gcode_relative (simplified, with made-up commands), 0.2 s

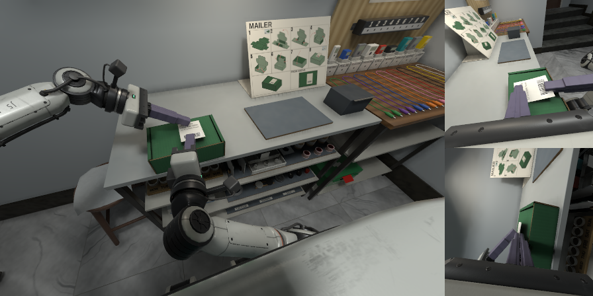R 467 -33 87, 97 -16 -20, -20 -1 -98, 0. L 548 -32 91, 0 -82 -57, -100 -1 0, 0. Base. Head -18 49. Camera 144 -24 407, 62 -20 -76, -31 -95 0

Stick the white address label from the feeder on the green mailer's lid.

T1 G91 G1 X0.0 Y0.0 Z0.1 A0.2 B0.4 C0.0 S10.3
T2 G91 G1 X0.3 Y-0.2 Z-6.0
